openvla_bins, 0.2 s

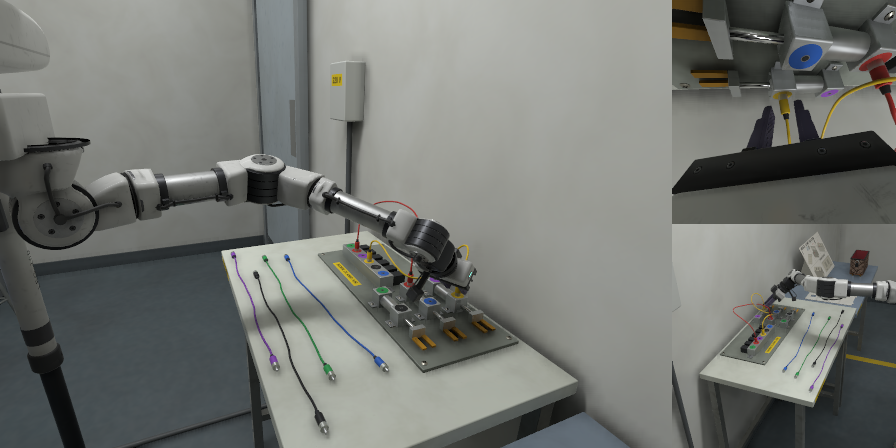R 273 140 854, 47 49 73, -74 -23 63, 28. Base. Camera 1335, 1 -94 -33

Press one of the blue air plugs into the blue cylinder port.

117 120 114 114 128 121 66 128 128 128
